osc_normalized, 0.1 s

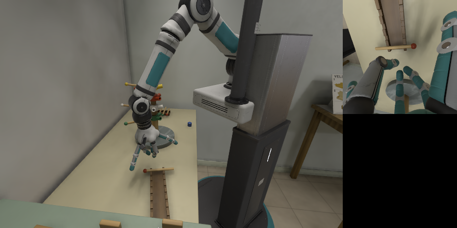R 140 468 104, -2 -17 -99, 100 1 -2, 17, tips 0 -16 146, 113 -36 129, 10 13 146, -10 13 147, -112 -37 129. Base. Camera -415 747 576, 75 -52 -41, -57 -82 0

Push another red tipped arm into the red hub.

[-0.043, -0.006, -0.035, 0.001, -0.011, -0.174, 0.78, 0.000, 0.000, 0.000, 0.000, 0.000, 0.000, 0.000, 0.000, 0.000, 0.000, 0.000, 0.000, 0.000, 0.000, 0.000, 0.000, 0.000, 0.000]
